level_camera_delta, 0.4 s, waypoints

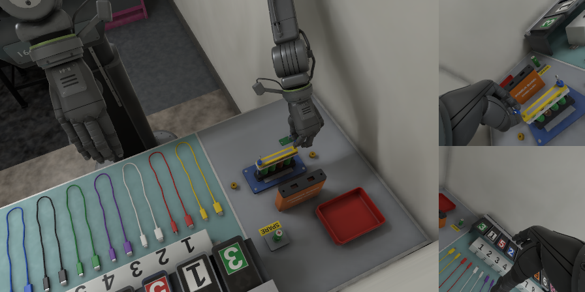R -200 395 281, 0 100 0, 39 0 -92, 81, tips 13 -10 103, 18 89 104, 3 90 105, -11 90 102, -24 88 86. L 147 652 404, 0 100 0, -40 0 92, 4, tips 13 -28 104, 20 -44 106, 5 -45 105, -8 -33 50, -18 -33 45. Base. Camera 774, -5 85 52, 100 6 0

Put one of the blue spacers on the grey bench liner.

R500500500500500500500 L500481501500500500496t500494498i499505498m500504498r500500500l500500500 B500500500
